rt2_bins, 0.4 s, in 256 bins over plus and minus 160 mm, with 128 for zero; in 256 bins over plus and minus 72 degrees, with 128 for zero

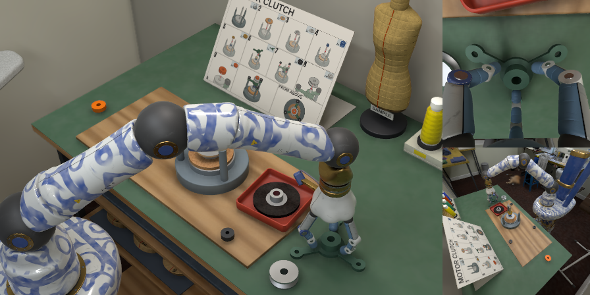R 523 -356 825, 0 0 -100, 85 -53 0, 55, tips 0 -36 147, 31 18 147, -31 18 146. Base. Camera -227 -881 1872, 50 56 -66, 71 -70 -5

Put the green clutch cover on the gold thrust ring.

0 128 128 128 128 128 128 192 128 134 128 122 124 128 136 123 128 128 128 128
